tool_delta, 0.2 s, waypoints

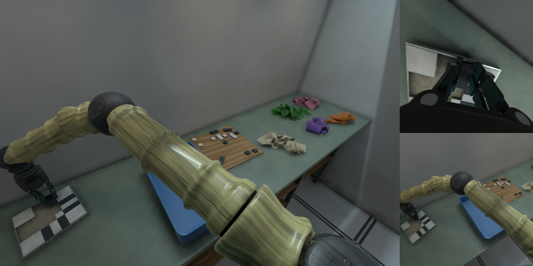R -656 661 435, 0 100 0, 65 0 76, 25. Base. Camera 707, 0 60 80, 100 0 0

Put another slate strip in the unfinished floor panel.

R500500504500500500494
